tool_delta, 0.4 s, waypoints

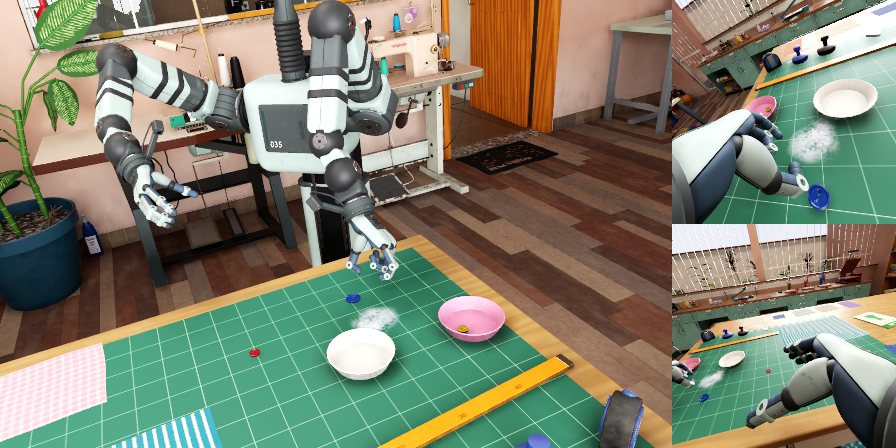R -329 373 893, 83 54 -16, -15 -5 -99, 81, tips 13 -10 103, 18 89 104, 3 90 105, -11 90 102. L 4 521 808, -24 91 -33, -81 0 58, 23, tips 14 -15 91, 13 -65 91, 5 -37 62, -9 -34 55. Camera 580, -5 45 89, 99 11 0

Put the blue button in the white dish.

R499501500 L482542544499499500501t500500500i500500500m500500499r500500500
